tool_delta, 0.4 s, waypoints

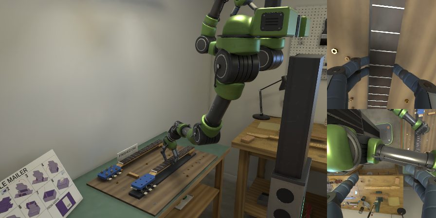R 415 -74 1383, 12 98 -13, -82 17 55, 90, tips 0 -54 146, 12 53 147, -12 53 147. L 44 733 1444, 1 100 1, -83 1 55, 39, tips 0 28 145, 12 -28 147, -12 -28 147. Base. Camera 1672, 0 27 96, 100 -1 0

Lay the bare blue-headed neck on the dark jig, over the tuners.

R500500500500500500501t500500500i500500500m500500500 L500500511500500500485t500478493i500519495m500520494 B500500500
